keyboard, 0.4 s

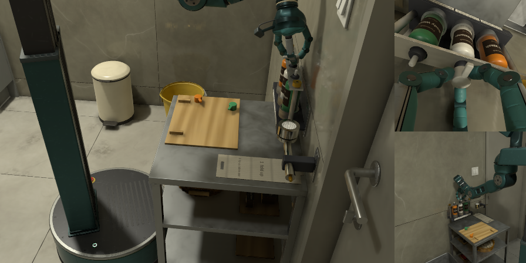R 296 523 1070, 30 95 5, 26 -13 96, 21, tips 0 -18 151, 17 10 151, -17 10 151. Base. Camera 773, 1 60 80, 100 -1 0

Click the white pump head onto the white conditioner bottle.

> r15 x15
